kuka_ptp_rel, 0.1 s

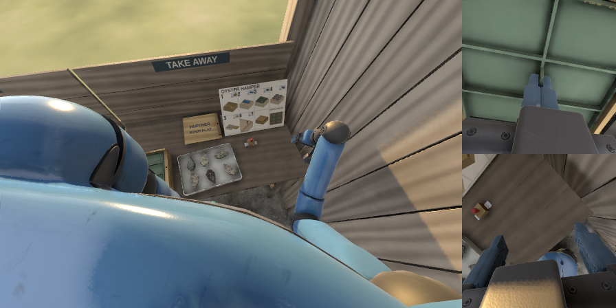R joints -7 16 117 3 -110 8, 552 -149 275, 36 10 -93, 2 -100 -10, 94. L joints 74 4 99 1 -103 142, 188 586 94, 2 1 -100, -58 81 0, 4. Torso joints 772. Base. Camera 90 24 878, 43 17 -89, 38 -93 0

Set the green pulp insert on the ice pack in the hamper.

R: PTP_REL {A1 0.04, A2 0.01, A3 -0.05, A4 0.03, A5 0.03, A6 -0.03}
L: PTP_REL {A1 -0.21, A2 0.12, A3 -1.67, A4 -0.24, A5 1.23, A6 0.16}
L: GRIP(4.7)
